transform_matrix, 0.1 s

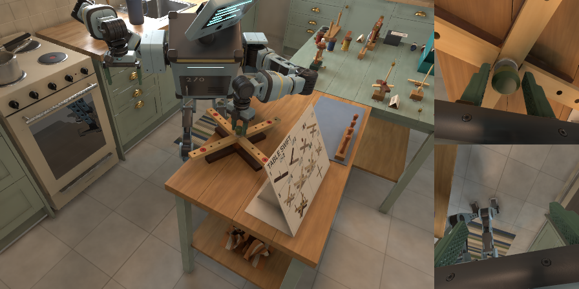R 385 -332 1066, 0 0 -100, 0 -100 0, 110. L 489 136 891, 1 0 -100, 71 70 1, 44. Base. Camera 1442 -34 1661, -74 6 -67, 6 100 3
right matrix: 1.000 0.000 0.001 0.385 0.000 -1.000 0.000 -0.332 0.001 0.000 -1.000 1.066; gripper: 0.110
left matrix: -0.704 0.710 0.007 0.489 0.710 0.704 0.003 0.136 -0.003 0.007 -1.000 0.891; gripper: 0.044
base: 0.000 0.000 0.000

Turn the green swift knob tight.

right matrix: 1.000 0.000 0.001 0.386 0.000 -1.000 0.000 -0.332 0.001 0.000 -1.000 1.066
left matrix: -0.952 0.305 0.009 0.489 0.305 0.952 0.004 0.136 -0.007 0.007 -1.000 0.890
